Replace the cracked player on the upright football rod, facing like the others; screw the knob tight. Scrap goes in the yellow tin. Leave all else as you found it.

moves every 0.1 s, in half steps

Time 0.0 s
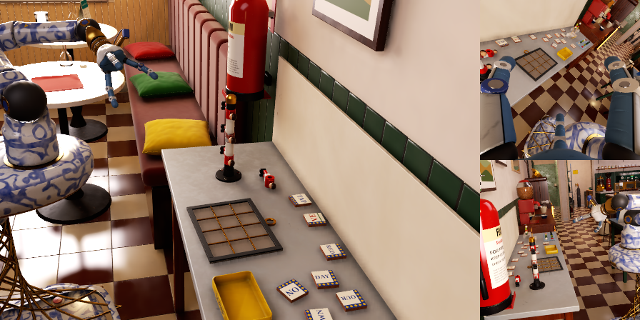C528 R430624594560540431424504436142t500418647i571541647m429541647e312609631

hold
R503500499t500506500i495497500m505497500
R506500502t500512500i490494500m510494500
R506498502i490494500m510494500
Rt500509499i491495499m509495499
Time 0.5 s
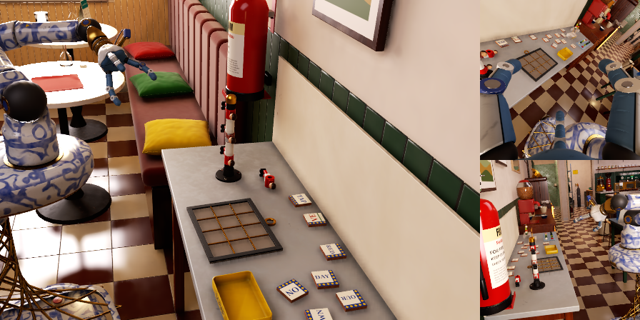C528 R430623595560540431423504436127t500429647i562536647m438536647e312609631

Rt500506500i491495500m509495500
Rt500505500i490495500m510495500
Rt500506500i490494500m510494500
Rt500507500i490494500m510494500
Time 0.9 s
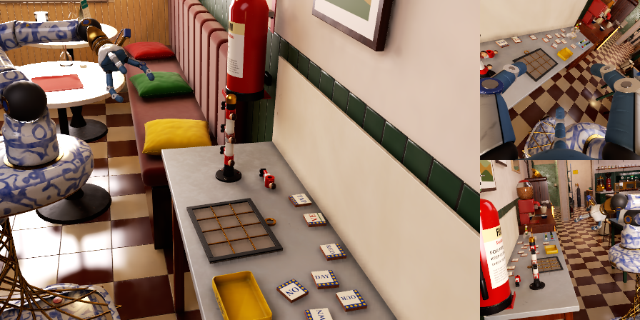C528 R431623595560540431424504436106t500436647i551530647m449530647e313609631

Rt500508500i490494500m510494500
R500506500t500508500i490494500m510494500e500506500
R500520500t500508500i490494500m510494500e500520500
R500534500t500508500i490494500m510494500e500534500
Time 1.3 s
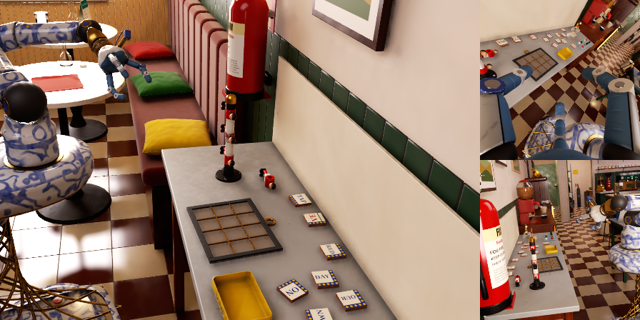C528 R430625595560540431424504436081t500445647i540523647m460523647e312610631

R500546500t500509500i496497500m504497500e500544500
R501554498t500509500i496498500m504498500e499548502
R500550500t500512500e499546502
R500538500t500505499i490495498m510495498e500538500
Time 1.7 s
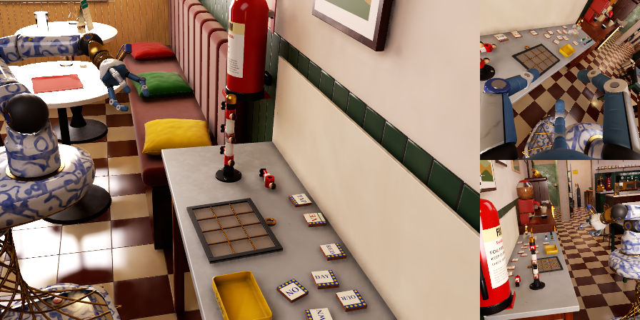C528 R431636594560540431424504436065t500457647i534520647m466520647e312620632

R500538500t500515496i478487492m522487492e500538500
R500536500t500524491i468482484m532482484e501536498
R500540500t500500501i507504502m493504502e500540500
R500540500e500540500
